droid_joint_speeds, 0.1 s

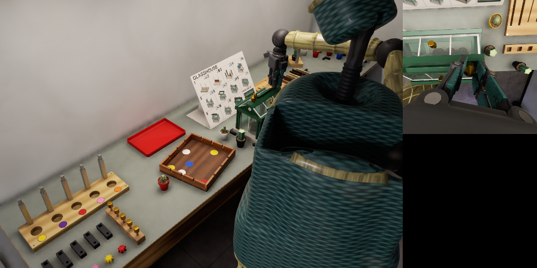R joints 96 -1 78 72 -81 -81 25, 770 264 251, 1 0 -100, 73 -68 1, 23. Torso joints 806. Base. Camera -807 84 1134, 74 27 -62, 34 -94 0

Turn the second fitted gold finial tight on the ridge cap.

[0.05, 0.00, -0.06, 0.02, 0.05, 0.05, 1.98, 1.00, -0.002, 0.000, 0.000, 0.00]
